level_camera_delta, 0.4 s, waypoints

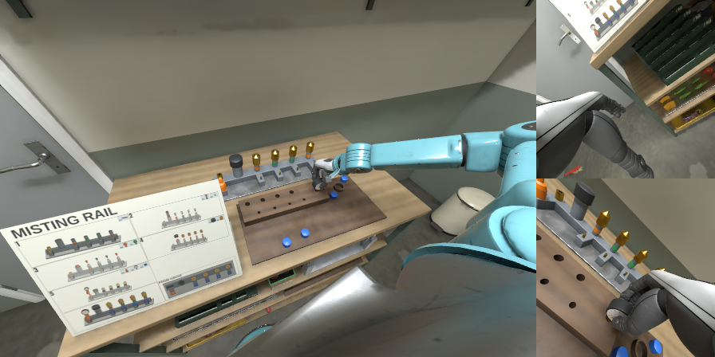R 196 500 469, 0 100 0, -33 0 95, 18, tips 15 29 125, 24 61 126, 7 62 126. L -398 678 -190, 0 100 0, 50 0 -87, 96, tips 15 12 123, 21 -106 124, 4 -106 125. Base. Head -30 46. Camera 1432, 0 71 70, 100 0 0

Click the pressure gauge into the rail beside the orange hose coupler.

R495475500500500500482t503528489i497488495m499489494 B500500500
